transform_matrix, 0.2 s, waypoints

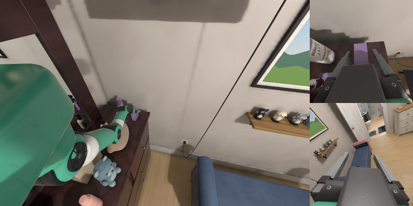R 353 -200 248, 96 0 -27, -15 -84 -52, 80. L 82 782 78, 20 66 -72, 96 -29 0, 69. Base. Head 86 43. Camera 206 83 808, 5 73 -68, 100 -7 0
right matrix: 0.226 -0.150 0.962 0.353 -0.544 -0.839 -0.003 -0.200 0.808 -0.523 -0.272 0.248; gripper: 0.080
left matrix: 0.206 0.958 0.198 0.082 0.691 -0.286 0.664 0.782 0.693 0.000 -0.721 0.078; gripper: 0.069
base: 0.000 0.000 0.000
head: 1.500 0.749

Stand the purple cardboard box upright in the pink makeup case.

left gripper: 0.029
